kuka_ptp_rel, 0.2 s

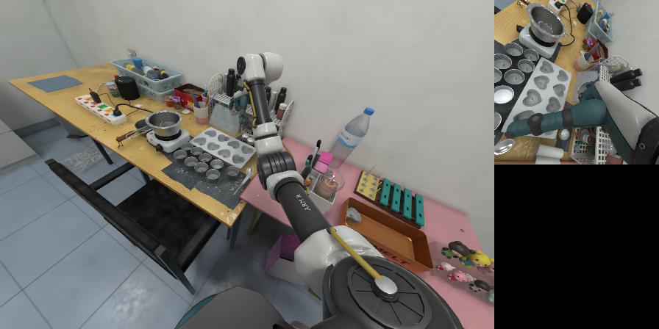R joints 73 29 72 25 -103 -20, 641 -456 189, -10 -12 -99, 98 15 -12, 96, tips 95 -23 82, 20 42 63, 3 136 116, -12 104 122, -21 37 55. Torso joints 172. Base. Head -38 36. Camera 168 -58 543, 49 -49 -72, -60 -79 13

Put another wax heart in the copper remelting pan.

PTP_REL {A1 1.63, A2 0.88, A3 0.98, A4 1.29, A5 -1.87, A6 -2.88}
GRIP(95.6)
SET_middle({middle_x 2.6, middle_y 0.4, middle_z -0.1})
